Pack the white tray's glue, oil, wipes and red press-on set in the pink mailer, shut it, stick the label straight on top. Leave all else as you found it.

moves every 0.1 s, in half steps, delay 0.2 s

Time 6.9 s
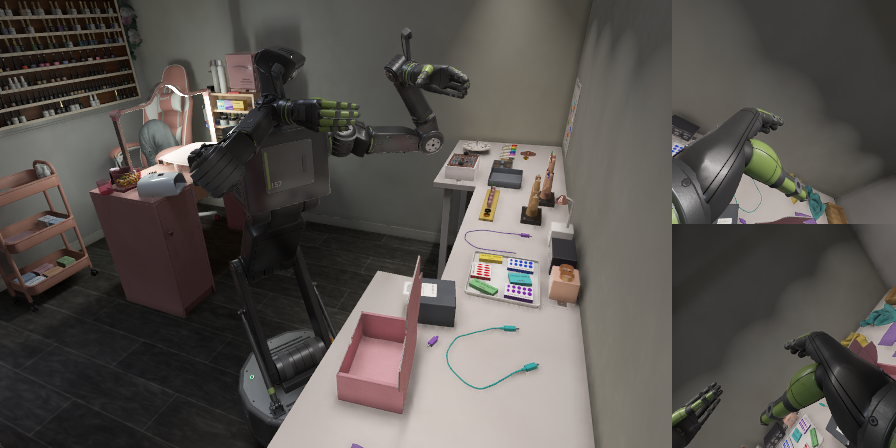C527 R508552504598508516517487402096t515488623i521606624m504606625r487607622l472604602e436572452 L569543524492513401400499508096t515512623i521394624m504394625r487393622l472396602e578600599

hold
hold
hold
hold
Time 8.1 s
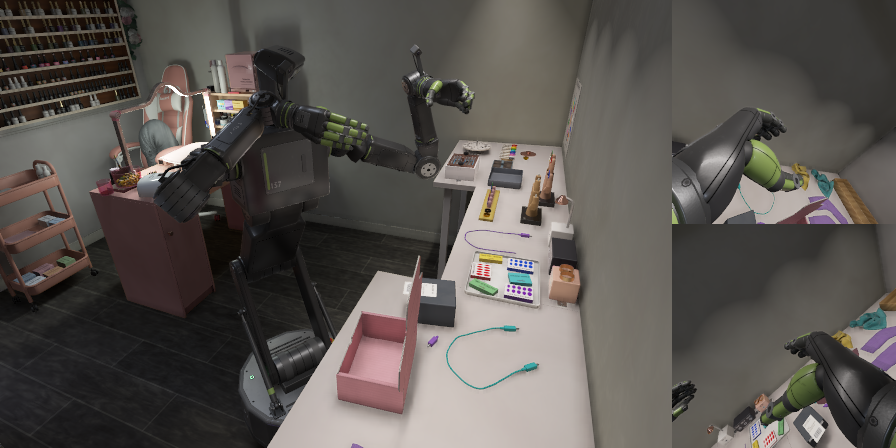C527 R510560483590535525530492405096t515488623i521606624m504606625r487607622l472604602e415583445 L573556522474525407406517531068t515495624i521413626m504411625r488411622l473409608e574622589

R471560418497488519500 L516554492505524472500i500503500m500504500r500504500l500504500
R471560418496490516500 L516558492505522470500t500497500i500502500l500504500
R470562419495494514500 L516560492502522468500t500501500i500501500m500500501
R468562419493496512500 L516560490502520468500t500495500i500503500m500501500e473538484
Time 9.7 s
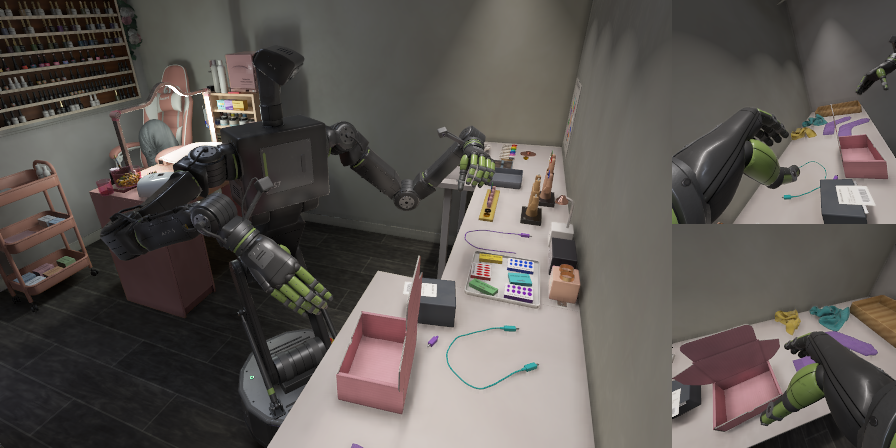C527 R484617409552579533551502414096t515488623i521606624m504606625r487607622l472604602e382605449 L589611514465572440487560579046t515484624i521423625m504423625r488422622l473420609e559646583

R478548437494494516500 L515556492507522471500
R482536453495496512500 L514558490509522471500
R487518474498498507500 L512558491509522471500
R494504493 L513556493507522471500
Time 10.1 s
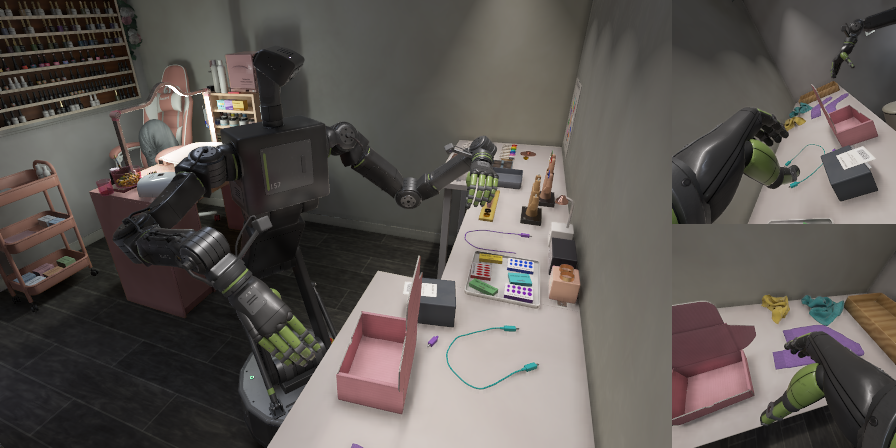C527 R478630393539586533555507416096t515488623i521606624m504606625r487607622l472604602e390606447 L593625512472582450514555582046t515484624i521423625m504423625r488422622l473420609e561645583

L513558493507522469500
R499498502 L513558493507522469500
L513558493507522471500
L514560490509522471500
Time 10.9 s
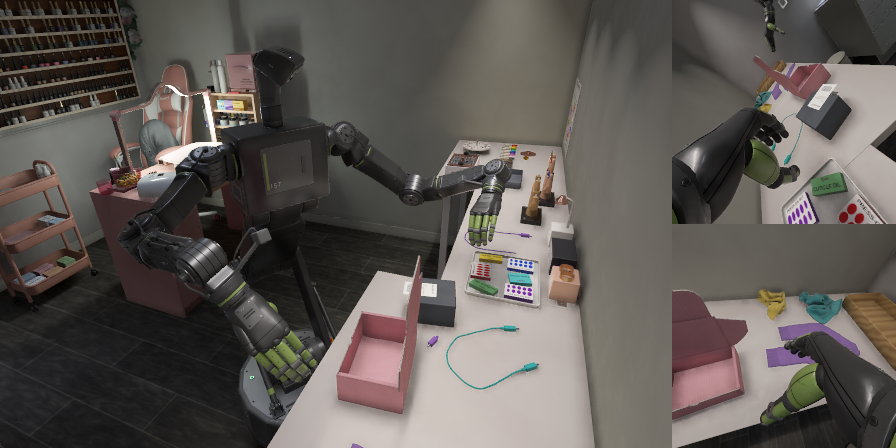C527 R476633389536588532555508417096t515488623i521606624m504606625r487607622l472604602e393606447 L601653508498594467561528575046t515484624i521423625m504423625r488422622l473420609e564641581

L507576494505516478500
L503568497503510487500
L502540500
L500510502
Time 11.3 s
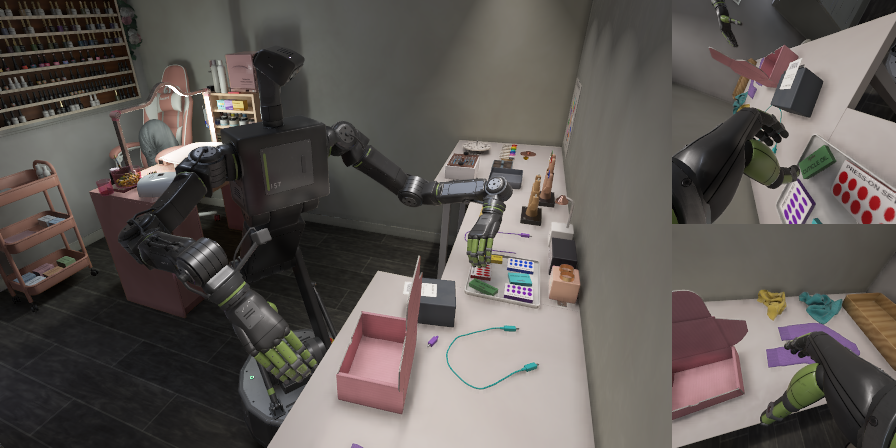C527 R476633389536588532555508417096t515488623i521606624m504606625r487607622l472604602e393606447 L604670506512595471575511565046t515484624i521423625m504423625r488422622l473420609e563642579

L498498500500500498500
hold
hold
hold
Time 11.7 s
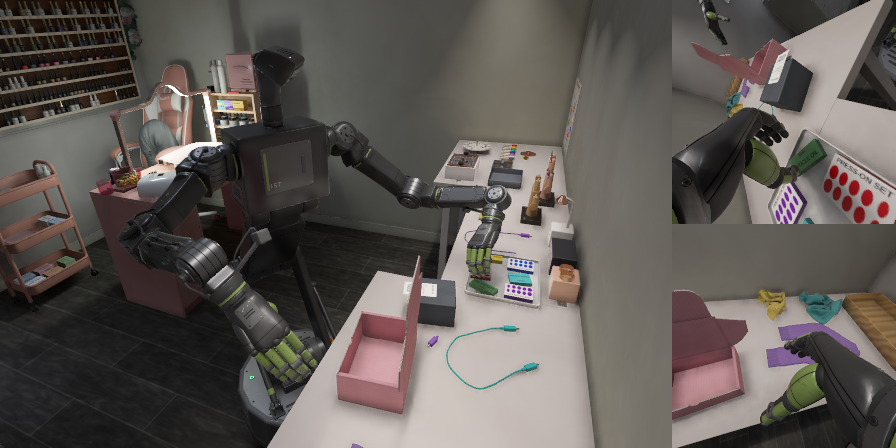C527 R476633389536588532555508417096t515488623i521606624m504606625r487607622l472604602e393606447 L605676506514595471577508563046t515484624i521423625m504423625r488422622l473420609e563643579

L497494503
R497496503
hold
hold
hold
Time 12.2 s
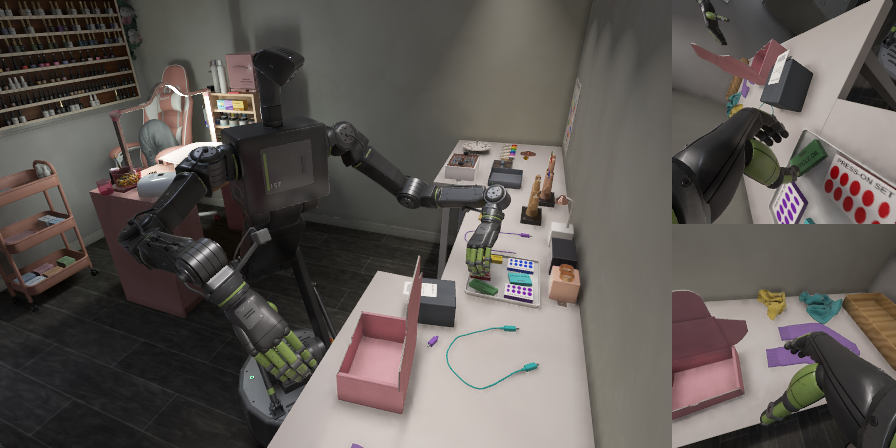C527 R476633389536588532555508417096t515488623i521606624m504606625r487607622l472604602e392606447 L605675506514595471577508563046t515484624i521423625m504423625r488422622l473420609e562643579

L496526499
L496552499
L496550499
L498534500
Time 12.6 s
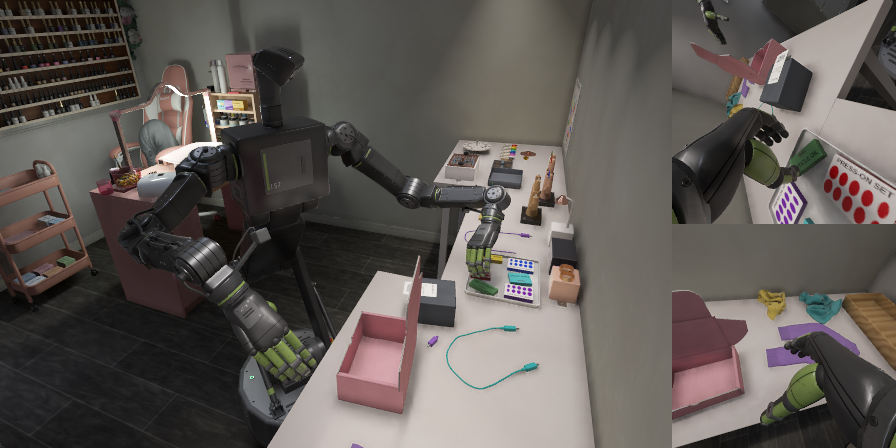C527 R476632389536588532555508417096t515488623i521606624m504606625r487607622l472604602e392606447 L604678506514595471577508563046t515484624i521423625m504423625r488422622l473420609e562643579

L499522502
L496512501
L498504500
hold
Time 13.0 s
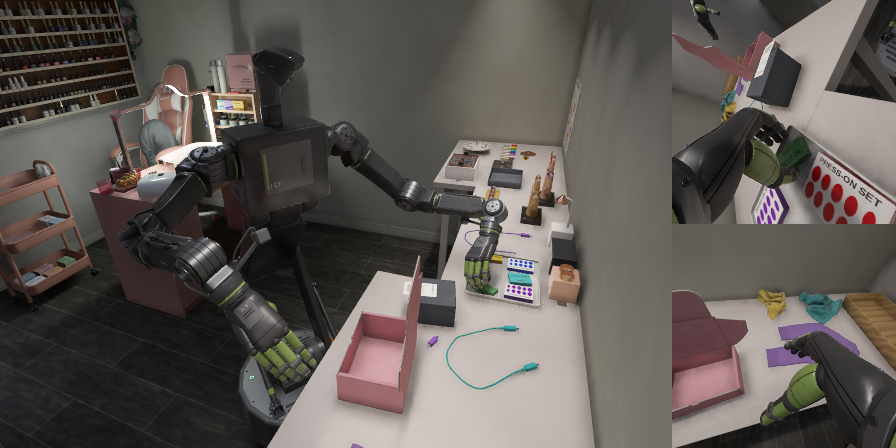C527 R476632389536588532555508417096t515488623i521606624m504606625r487607622l472604602e392606447 L604687506514595471577508563046t515484624i521423625m504423625r488422622l473420609e560645578

hold
Lt500495500i500505500m500505500r500505500l500504500
hold
Lt500495500i500505500m500505500r500505500l500504500
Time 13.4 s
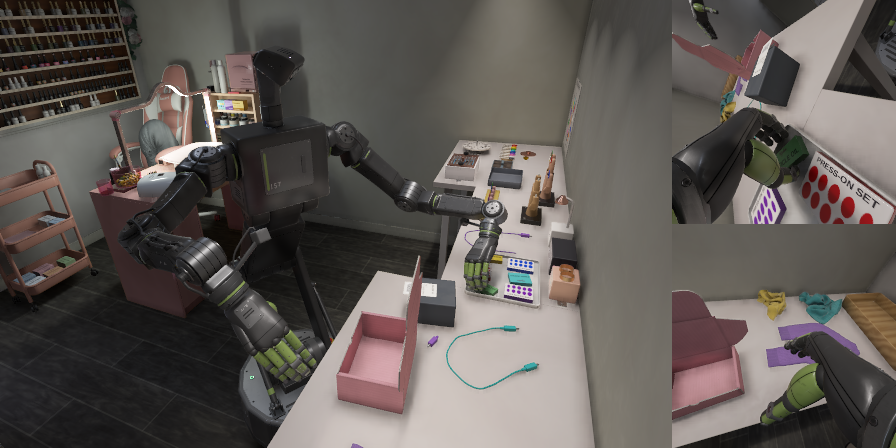C527 R476632389536588532555508417096t515488623i521606624m504606625r487607622l472604602e392606447 L604688506514595471577508563046t515484624i521423625m504423625r488422622l473420609e560646578

Lt500496500i500505500m500505500r500505500l500504500
Lt500496500i500505500m500505500r500505500l500504500
Lt500496500i500505500m500505500r500505500l500504500
Lt500501500i500501500m500505500r500505500l500505500
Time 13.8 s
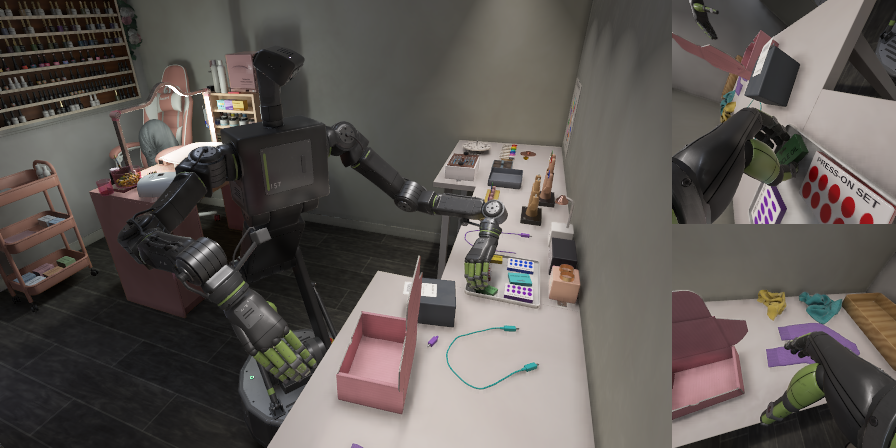C527 R476632389536588532555508417096t515488623i521606624m504606625r487607622l472604602e392606447 L604688506514595471577508563034t515478624i521430625m504430625r488429622l473426609e560645578

Lt500501500m500505500r500505500l500505500
Lm500505500r500505500l500505500
Lt500496499i500502499m500500499r500505500l500506500
Lt501490498i500505499m500500499
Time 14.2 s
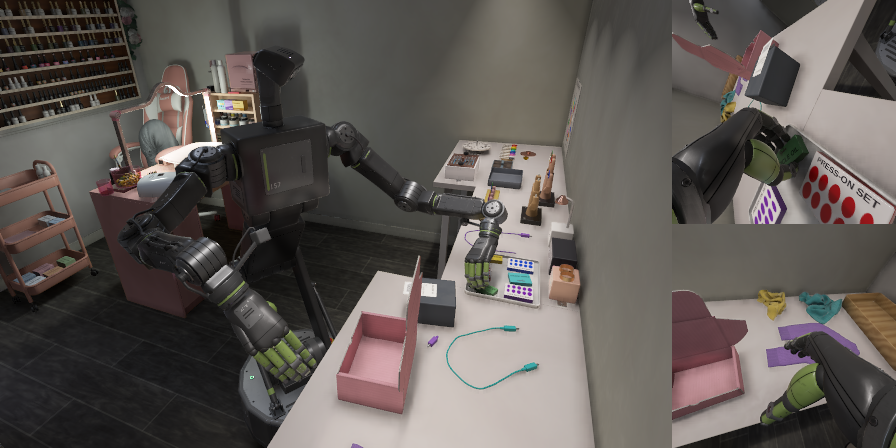C527 R476632389536588532555508417096t515488623i521606624m504606625r487607622l472604602e392606447 L604688506514595471577508563031t515479625i521431626m504435626r488435622l472431609e560645578

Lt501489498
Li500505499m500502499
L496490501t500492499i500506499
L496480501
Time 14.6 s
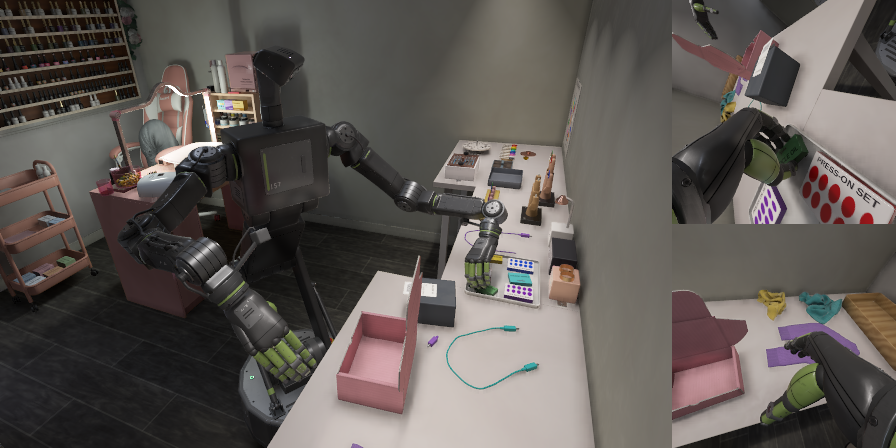C527 R476632389536588532555508417096t515488623i521606624m504606625r487607622l472604602e392606447 L604688506514595471577508563028t515476624i521431625m504435625r488439622l472437609e560645578

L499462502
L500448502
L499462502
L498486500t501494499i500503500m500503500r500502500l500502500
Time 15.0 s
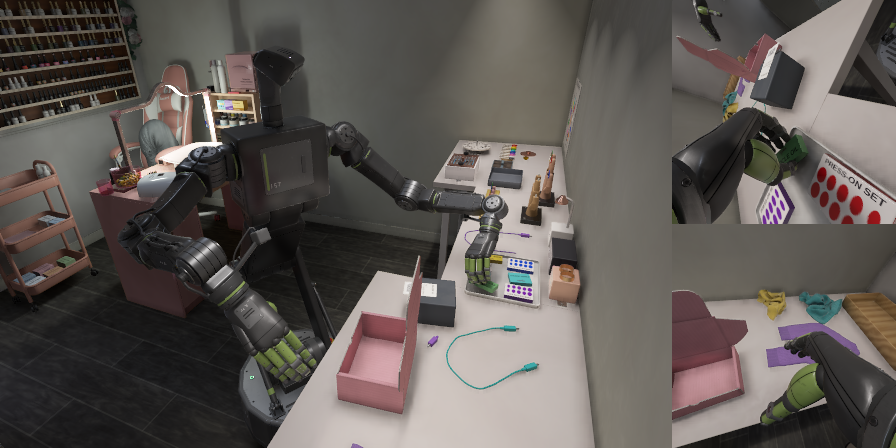C527 R476633389536588532555508417096t515488623i521606624m504606625r487607622l472604602e392606447 L604682506514595471577508563025t515474624i521434625m504435625r488439622l472437609e561645579

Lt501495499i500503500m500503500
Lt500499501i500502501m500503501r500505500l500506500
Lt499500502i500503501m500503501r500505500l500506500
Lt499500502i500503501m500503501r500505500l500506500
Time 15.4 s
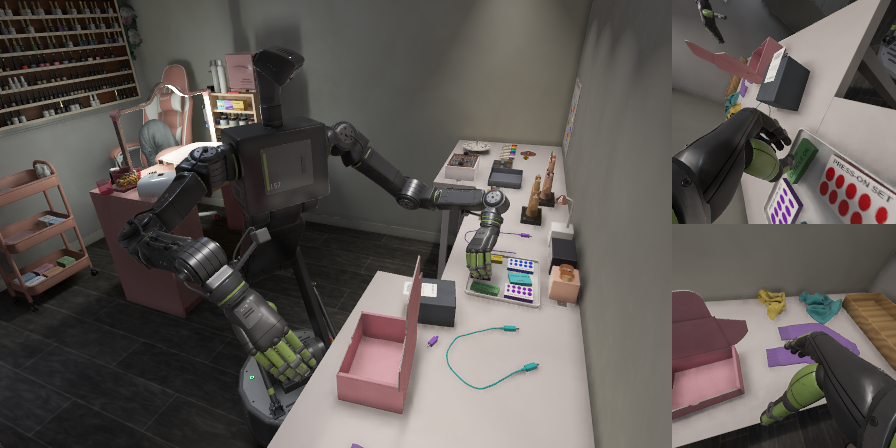C527 R476632389536588532555508417096t515488623i521606624m504606625r487607622l472604602e392606447 L604679506514595471577508563012t516466623i521439625m504439624r488441622l472438609e562644579

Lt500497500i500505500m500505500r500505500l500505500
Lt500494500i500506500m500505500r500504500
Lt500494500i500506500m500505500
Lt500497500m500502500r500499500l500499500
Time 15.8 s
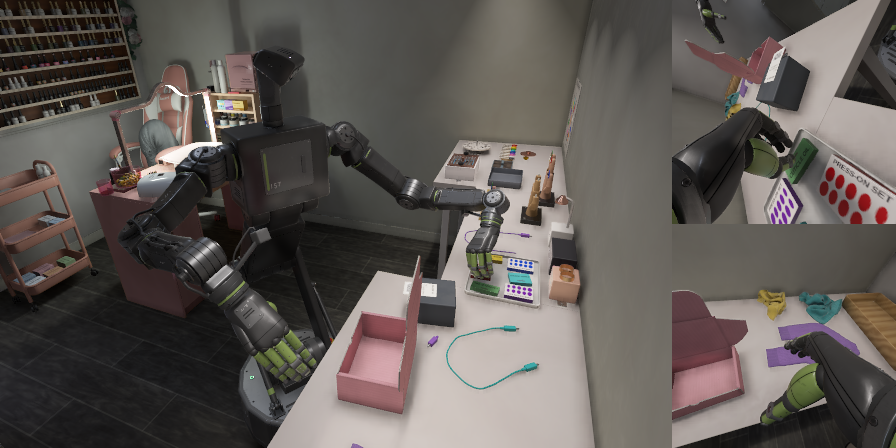C527 R476632389536588532555508417096t515488623i521606624m504606625r487607622l472604602e392606447 L604679506514595471577508563008t515465624i521443626m504443625r488447622l472446610e562644579

L500498500502494500500t500514500i500488499m500489499r500482501l500482500
L503500497502486501500t500521500i500480500m500481500r500475501l500476500
L505500495503482503500r500480500
L505500495505480505500i500486500m500487501r500489499l501489499
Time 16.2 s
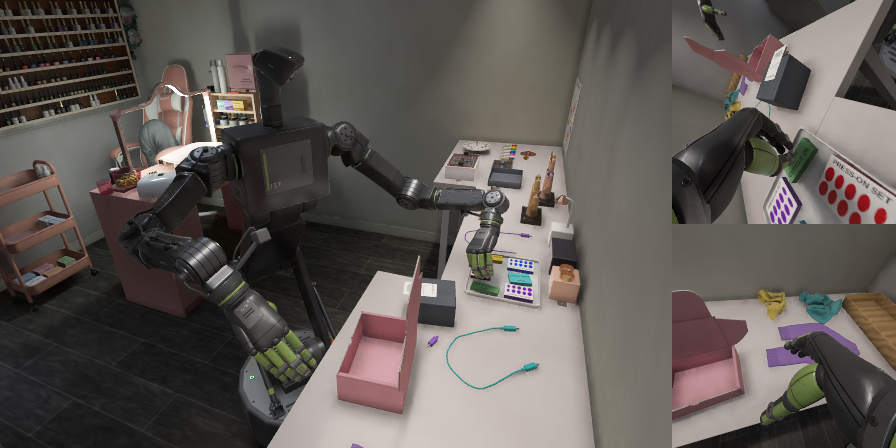C527 R476632389536588532555508417096t515488623i521606624m504606625r487607622l472604602e392606447 L605679506515595472575507566011t515467625i521442626m504441625r487439623l471438610e562644579

L505500495507480502500
L507500494505480503500m500496500
L507500494505480503500
L505500495505480503500
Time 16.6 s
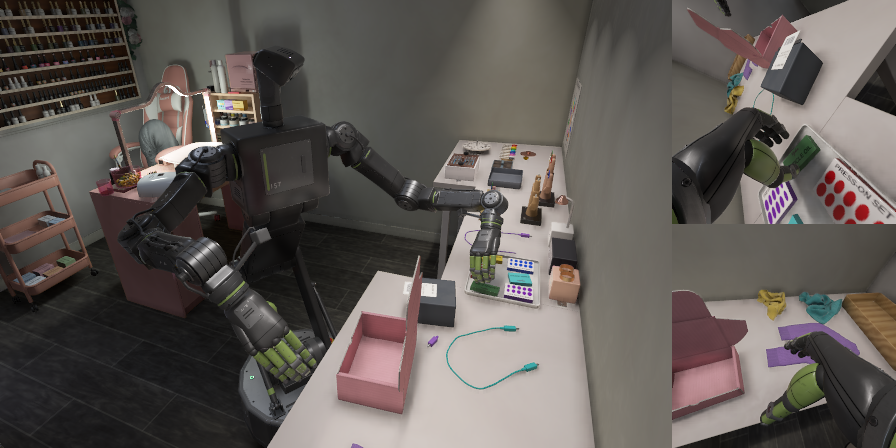C527 R476632389536588532555508417096t515488623i521606624m504606625r487607622l472604602e392606447 L606680504516596479564507577043t515482625i521424626m504425626r487424622l472422609e561645578

L503500497502486501500
L500498500500494500500
L498498500500498500500
hold
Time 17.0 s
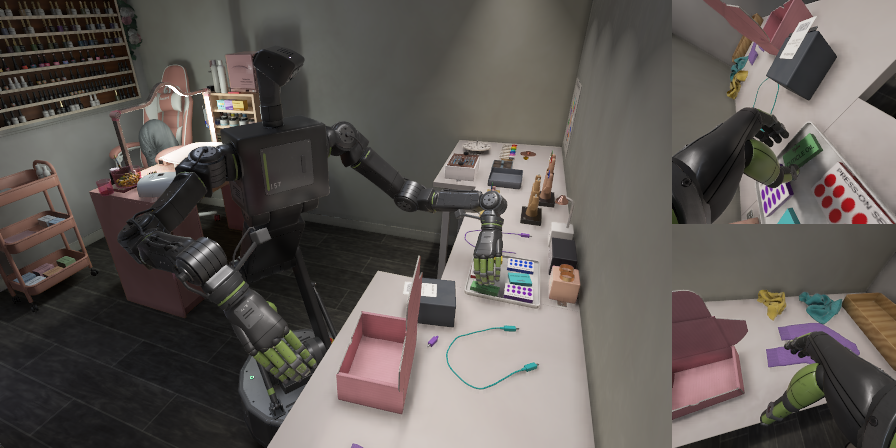C527 R476632389536588532555508417096t515488623i521606624m504606625r487607622l472604602e392606447 L608680504516597483554506584044t515482625i521424626m504424626r487423622l472422609e560645578

hold
L498512500
L498538500
L496544501
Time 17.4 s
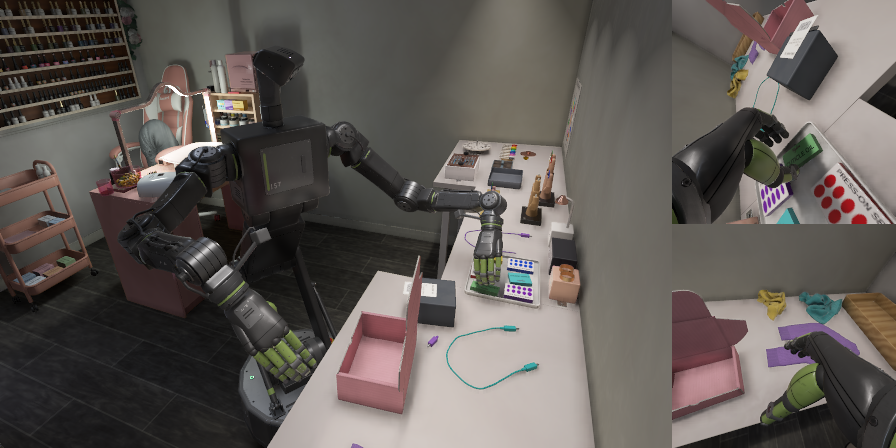C527 R476632389536588532555508417096t515488623i521606624m504606625r487607622l472604602e392606447 L608681503516597483553506585044t515482625i521424626m504424626r487423622l472422609e560646578

L499526502
L499510502
hold
hold
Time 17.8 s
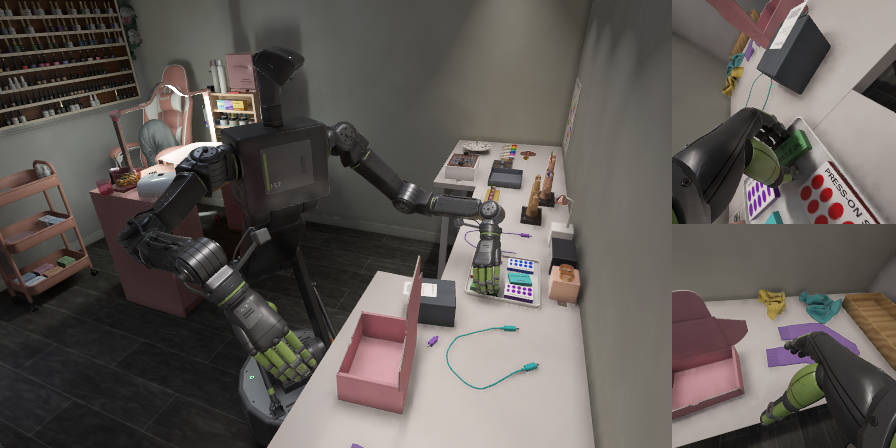C527 R476633389536588532555508417096t515488623i521606624m504606625r487607622l472604602e392606447 L608688503516597483553506584044t515482625i521424626m504424626r487423622l472422609e559647577

Lt500498500i500502500m500501500r500502500l500502500
Lt500494500i500506500m500505500r500506500l500505500
Ll500505500
Lt500494500i500506500m500505500r500506500l500505500
Lt500495500i500506500m500505500r500506500l500505500
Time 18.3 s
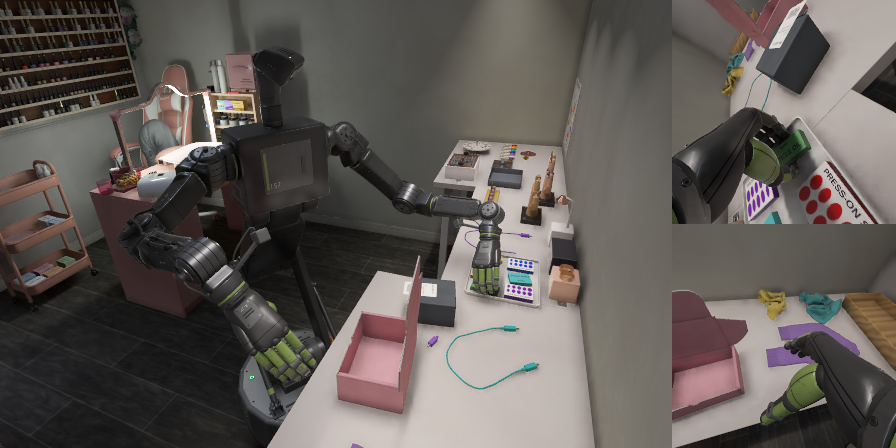C527 R476632389536588532555508417096t515488623i521606624m504606625r487607622l472604602e392606447 L607689503516597483553506584038t515479625i521427626m504427625r487427622l472425609e558647577

Lt500499500i500506500m500505500r500506500l500505500
Lt500498500i500502500m500501500r500505500l500506500
Lt500493498i500503499m500500499
Lt501487497i500504498m500500499
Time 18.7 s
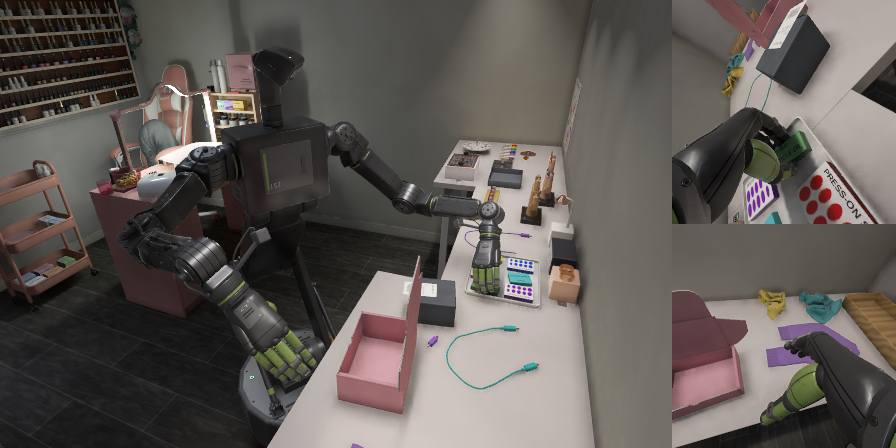C527 R476632389536588532555508417096t515488623i521606624m504606625r487607622l472604602e392606447 L607689503516597483553506584031t515478625i521432626m504431626r487434622l472431609e558647577

Lt501486497i499506498m500502499
Lt501488497m500503499r500503499
L500492502i499508498m500504499
L501484504
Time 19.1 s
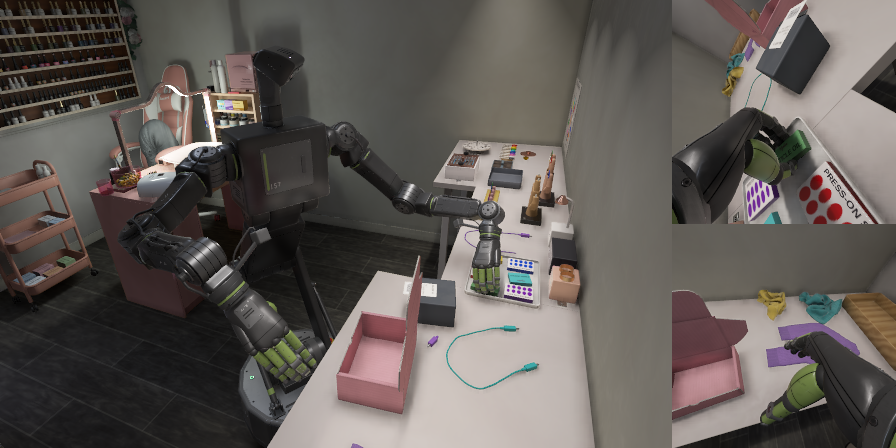C527 R476632389536588532555508417096t515488623i521606624m504606625r487607622l472604602e392606447 L607689503516597483553506584030t515475624i521431625m504430625r487435622l472434609e558647577

L501468506
L502450508
L501456506
L499478502
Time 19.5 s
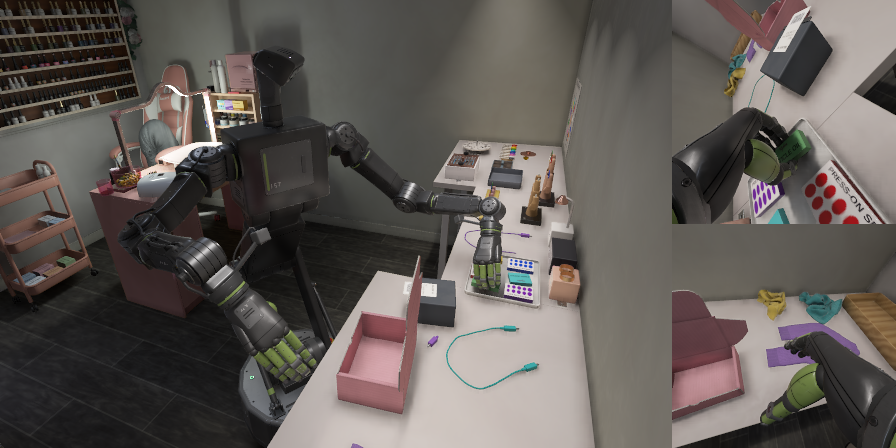C527 R476633389536588532555508417096t515488623i521606624m504606625r487607622l472604602e392606447 L608684504516597483553506584030t516475624i520431625m504431625r487436622l472434609e559647578

hold
hold
hold
Lt499488498i500507499
L496492501
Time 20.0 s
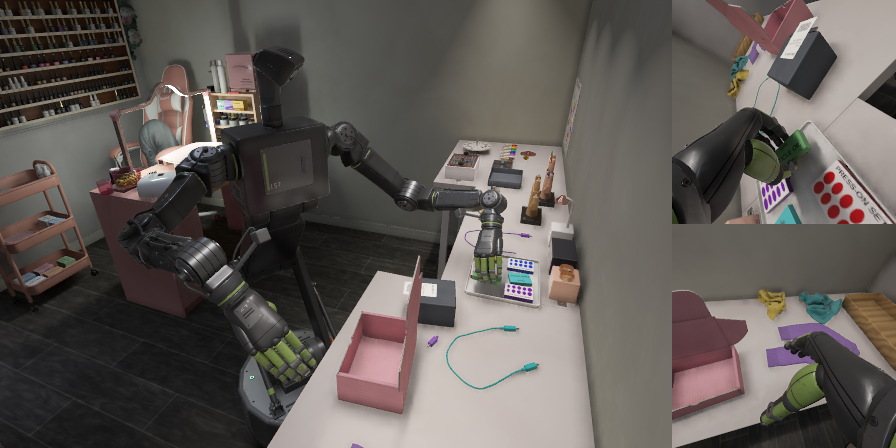C527 R476633389536588532555508417096t515488623i521606624m504606625r487607622l472604602e392606447 L608680504516597483553506584030t516475624i520431625m504431625r487436622l472434609e560645579

L483466496
L465444490500498500500
L438444482500496500500
L413456474500496500500
L402466469500496500500
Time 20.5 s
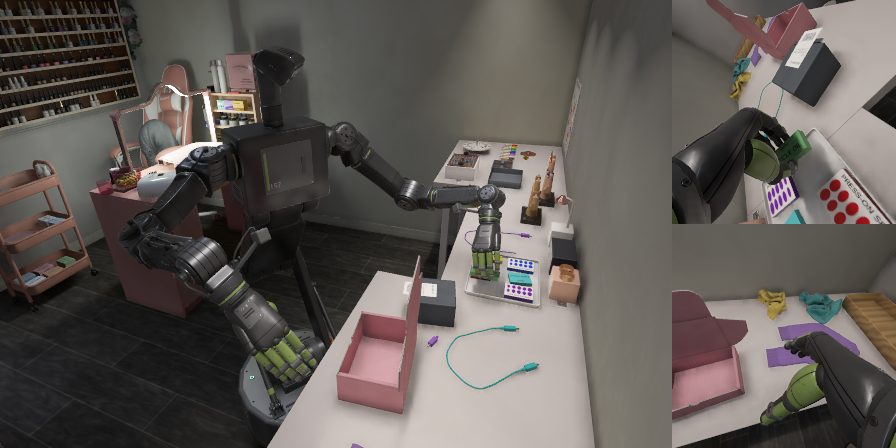C527 R476632389536588532555508417096t515488623i521606624m504606625r487607622l472604602e392606447 L604674503516597483553506585030t515476625i521431626m504431625r487436622l472434609e560645580

L399474467500496502500e471528491
L399482467500496502500e469528485
L399486467500496502500e469526483
L399490467500496502500e470524479
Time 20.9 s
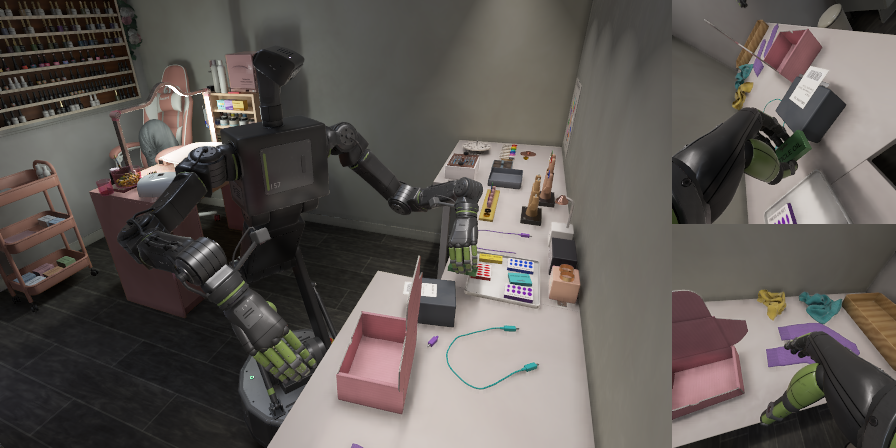C527 R476632389536588532555508417096t515488623i521606624m504606625r487607622l472604602e392606447 L584666497517597484550505587030t515476625i521431626m504431625r487436622l472434609e555651581

L401490467500496502500e470522472
L401492465503496503500e470520464
L402492461e470518456
L406494455502496501500e469516448
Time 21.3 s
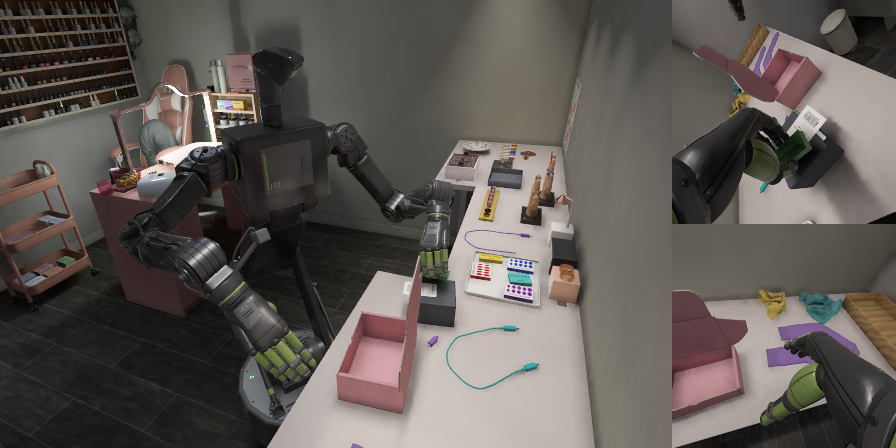C527 R476633389536588532555508417096t515488623i521606624m504606625r487607622l472604602e392606447 L562664490517598486547505588030t515476625i521431626m504431625r487436622l472434609e548656577

L413494448500494502500t498488497e467510440
L425492432498494499500e464504431
L438494418497492497500
L451496409497492497500e486484425
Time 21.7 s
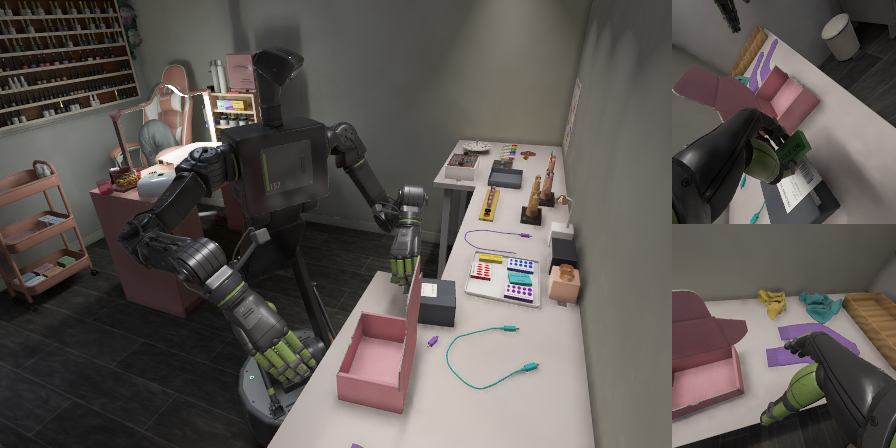C527 R476633389536588532555508417096t515488623i521606624m504606625r487607622l472604602e392606447 L541663479516598488543504590030t515476625i521431626m504431625r487436622l472434609e541660566

L462498404496492499500e512466431
L470504404496494499500e525454436
L472514406498494499500e523450436
L476536413498492500500e517454444
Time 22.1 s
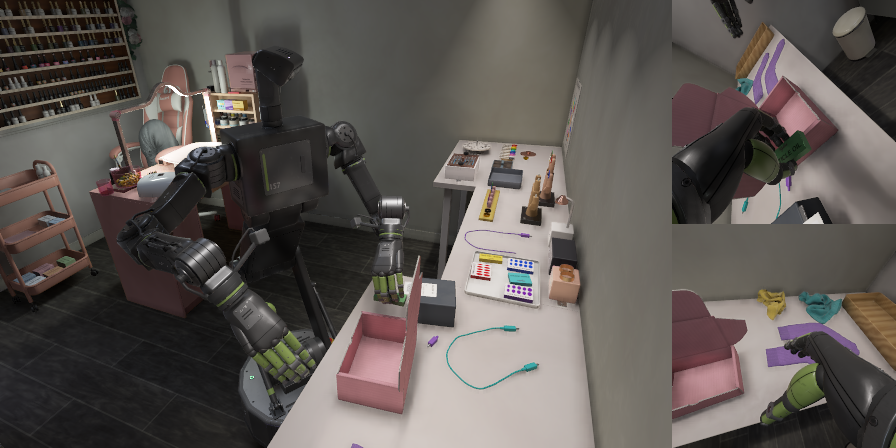C527 R476633389536588532555508417096t515488623i521606624m504606625r487607622l472604602e392606447 L529663459518598487538505592030t514476625i521431626m504431625r487436622l472434609e538656550

L484556426498494500500e500470457
L494572450498496500500e482494478
L500580473498496500500e478510495
L502572493
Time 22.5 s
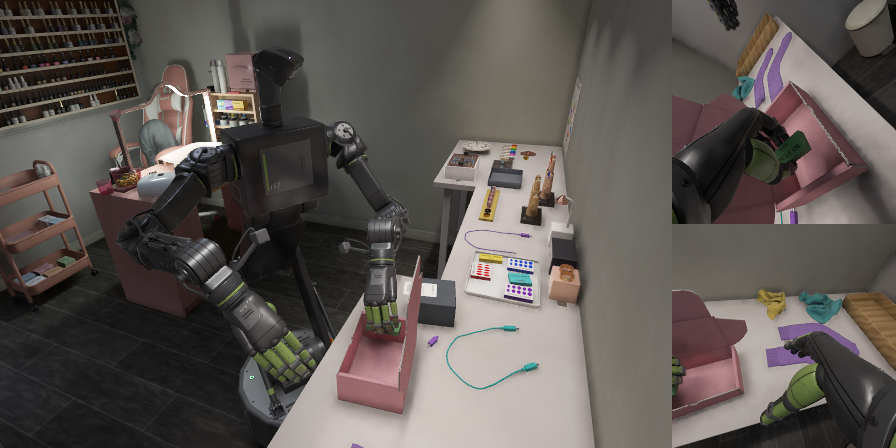C527 R476633389536588532555508417096t515488623i521606624m504606625r487607622l472604602e392606447 L523670440520597488534505594030t514476625i521431626m504431625r487436622l472434609e540647537

L503554503
L503532503
L501516504t500492498i500505499m500502500
Lt500498500i500501500m500501500r500501500
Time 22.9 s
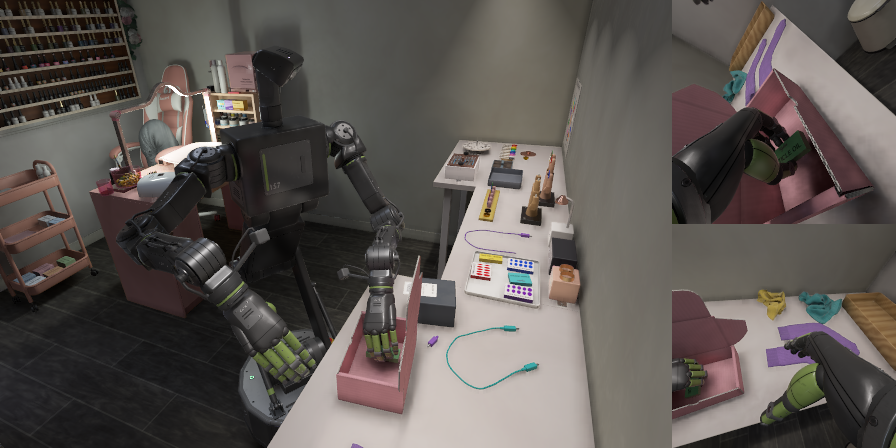C527 R476633389536588532555508417096t515488623i521606624m504606625r487607622l472604602e392606447 L523685436520597488532505595030t514476625i521431626m504431625r487436622l472434609e536649537

L500500502t500501500i500499500m500499500r500499500l500499500
Lt500503500i500496500m500496500r500496500l500496500
Lt500505500i500494500m500494500r500492500l500493500
Lt500507500i500493500m500493500r500490500l500488500
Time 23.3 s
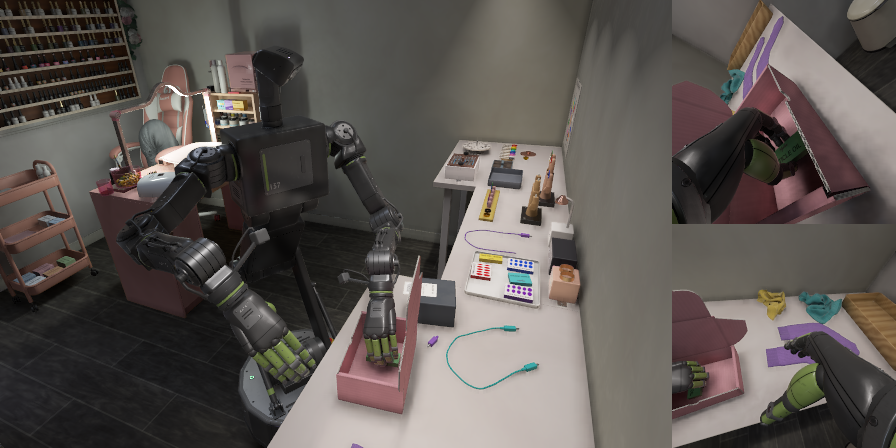C527 R476633389536588532555508417096t515488623i521606624m504606625r487607622l472604602e392606447 L523688436520597488532505595032t514477625i521431626m504430626r487436622l472434609e536650538

Lt501504500i500496500m500497500r500491500
hold
hold
hold
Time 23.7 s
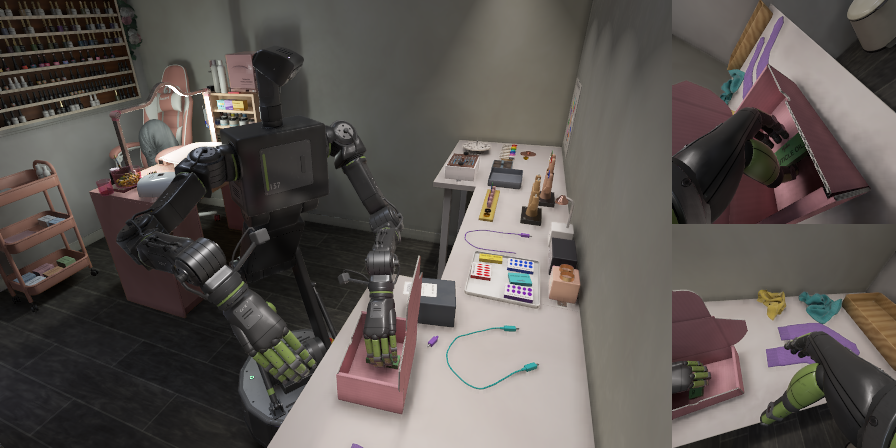C527 R476633389536588532555508417096t515488623i521606624m504606625r487607622l472604602e392606447 L523688436520597488532505595045t514483625i521424626m504423626r487426622l472423609e536650538

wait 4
L503498505
hold
hold
L500494502
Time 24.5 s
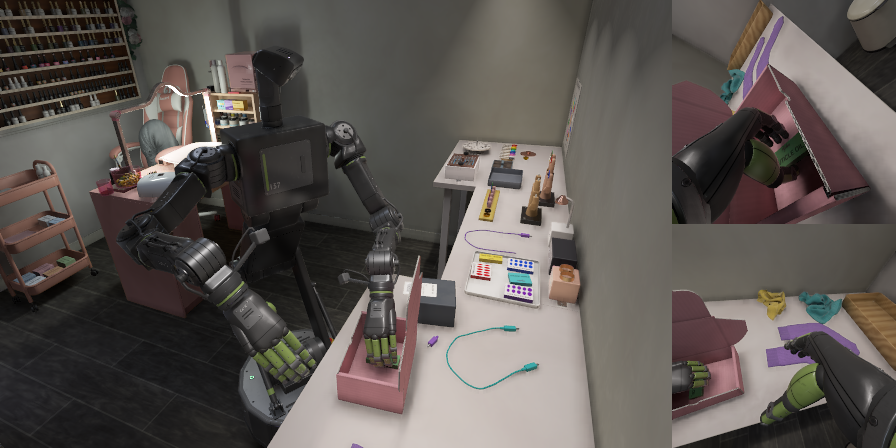C527 R476633389536588532555508417096t515488623i521606624m504606625r487607622l472604602e392606447 L523688436520597488532505595044t515483625i521424626m504424626r487423622l472421609e536650538

L500476502
L500454502
L500430500
L498412500t500505500i500495500m500495500r500495500l500495500
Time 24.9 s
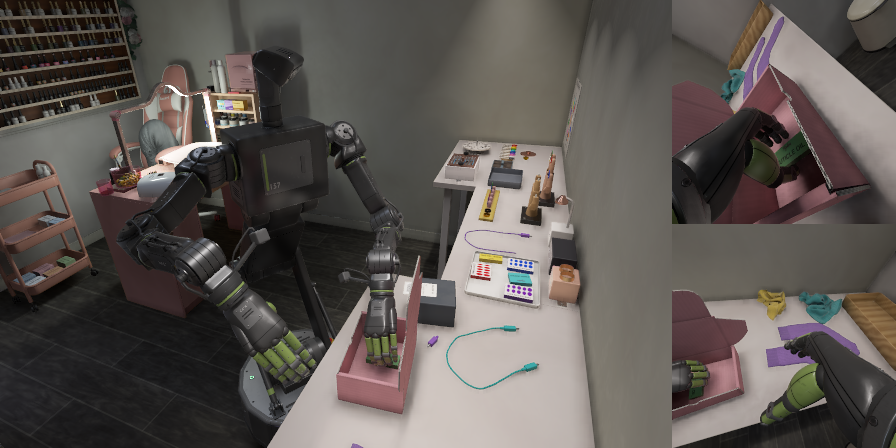C527 R476633389536588532555508417096t515488623i521606624m504606625r487607622l472604602e392606447 L523686436520597488532505595044t515483625i521424626m504424626r487423622l472421609e536650538

L503412522t500516500i500483500m500483500r501485500l501487499
L513426550500502498500t500522500i500479500m500476500r501480499l501481496
L521452577t500520500r500483499
L526478597i500490499r500489499l500492497
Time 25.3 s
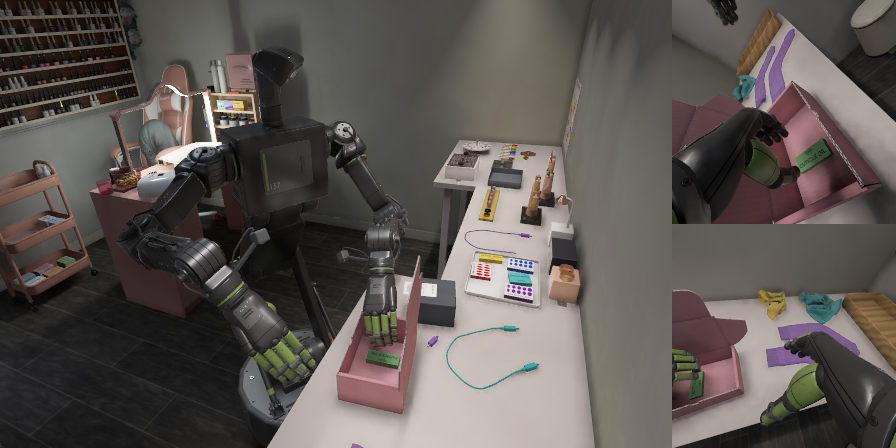C527 R476633389536588532555508417096t515488623i521606624m504606625r487607622l472604602e392606447 L523669437520597488532506595055t515488625i521418626m504418626r487418622l472415609e540645535

L530494604502502500500r500494500l499496498
L532500603504502499500m500499500
L531502601504502501500
L533504599505502503500
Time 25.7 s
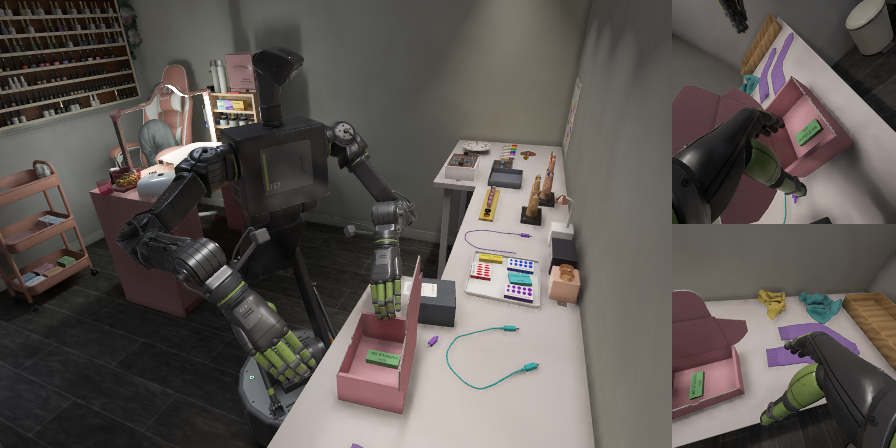C527 R476632389536588532555508417096t515488623i521606624m504606625r487607622l472604602e392606447 L529662456521597487533506594093t515508624i521400625m504400626r488400621l472400605e549648550

L541506597507504504500
L550506595507506504500
L563506585505504505500
L573506577501502506500
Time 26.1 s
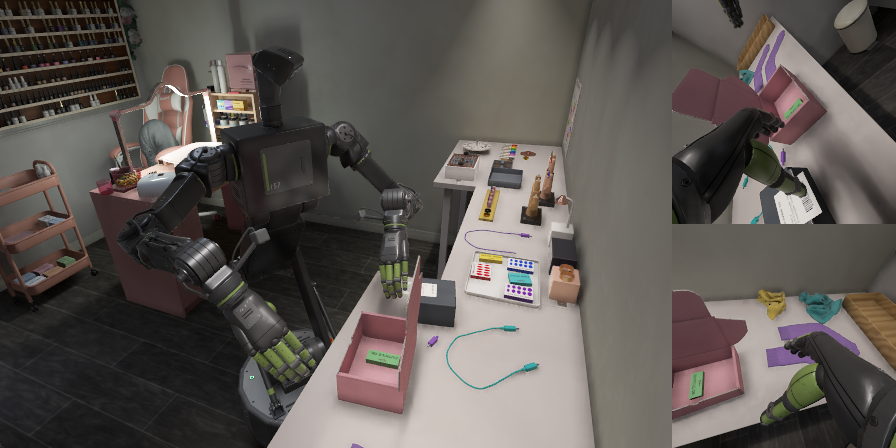C527 R476633389536588532555508417096t515488623i521606624m504606625r487607622l472604602e392606447 L537663478520597489535503594094t515508624i521399625m504399626r488398621l472402605e557648570

L580504567499502502500
L585506559495500497500e513462583
L586506555495498495500e506462575
L588506554497496495500e506458566
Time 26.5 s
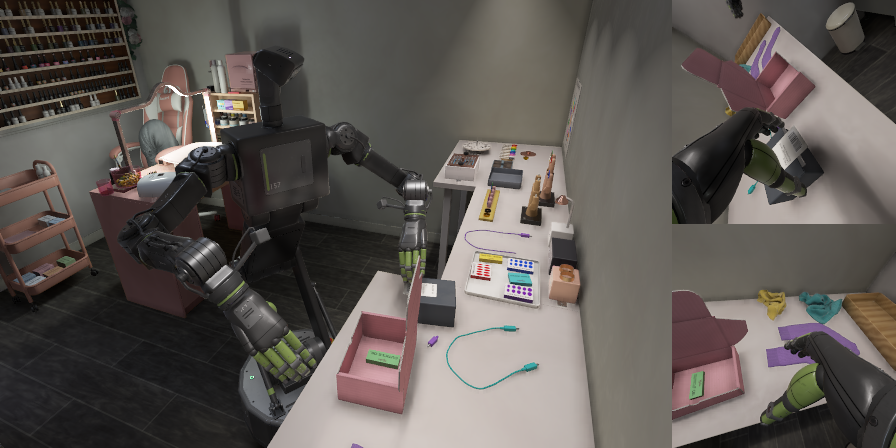C527 R476632389536588532555508417096t515488623i521606624m504606625r487607622l472604602e392606447 L552664494517598490538503593094t515508624i521399625m504399626r488398621l472402605e564640591

L590506554496496493500
L589508552498498492500
L589510552499498494500
L589510550499498496500
